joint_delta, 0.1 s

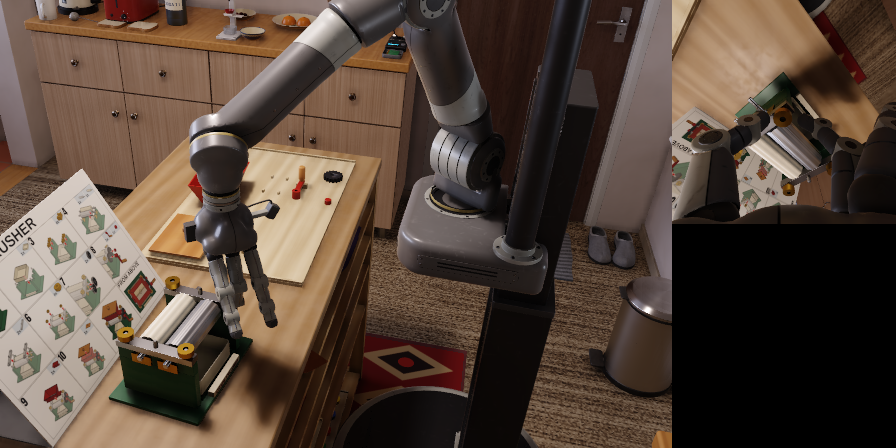R joints -56 24 -13 106 -9 60 -110, 428 367 147, 0 0 -100, -69 73 0, 37, tips 0 -31 176, 30 124 158, 0 29 178, -30 122 159. Torso joints 798. Base. Camera 37 1229 877, 19 -82 -53, -97 -25 4

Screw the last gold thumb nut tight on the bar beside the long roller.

R523500527501488496402501t500500500i500501500m500500500r500504496 B500500500
